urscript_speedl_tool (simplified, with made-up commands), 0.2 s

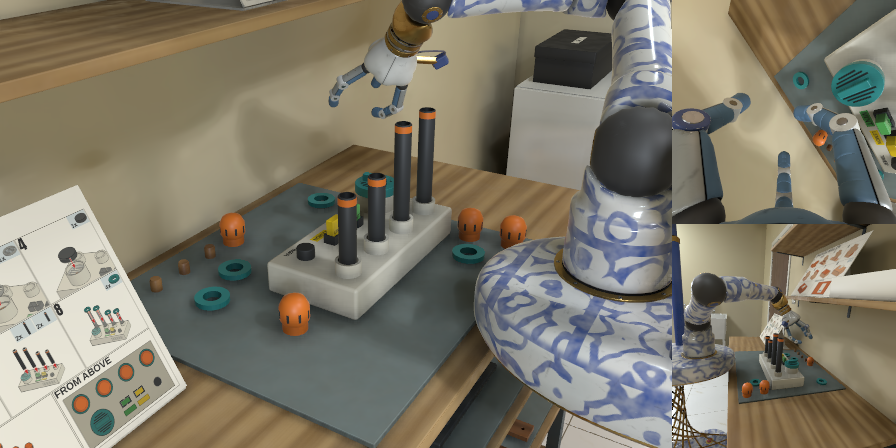R 53 361 1213, -32 78 54, -30 45 -84, 76, tips 0 -51 147, 18 11 146, -57 33 147. Base. Camera 1433, -1 45 89, 100 2 0

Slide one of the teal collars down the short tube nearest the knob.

speedl(in_tool([-0.040, -0.008, 0.213, -0.21, -0.23, -0.74]), a=5)
rq_move(119)
set_thumb([0.000, 0.000, 0.000])
set_index([0.000, 0.000, 0.000])
set_middle([0.000, 0.000, 0.000])
set_base([0.000, 0.000, 0.00])
